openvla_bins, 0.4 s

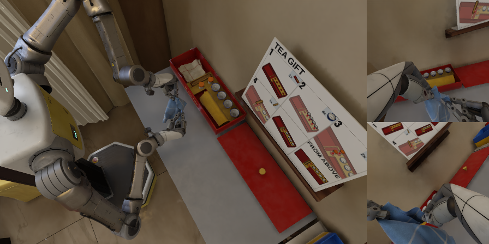R -10 -32 1083, 26 -80 53, 96 25 -9, 0, tips 17 41 135, 19 55 136, 7 48 68, -11 47 60. L -40 -114 1024, 27 58 77, -75 62 -20, 0, tips 17 -43 135, 18 -56 136, 7 -48 68, -11 -47 60. Base. Camera 1169, -6 -39 -92

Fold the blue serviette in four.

130 127 111 90 115 101 0 128 128 128 128 128 128 128 128 128 128 128 128 120 123 132 136 144 172 0 128 128 127 128 128 128 128 128 128 128 128 128 128 128 128
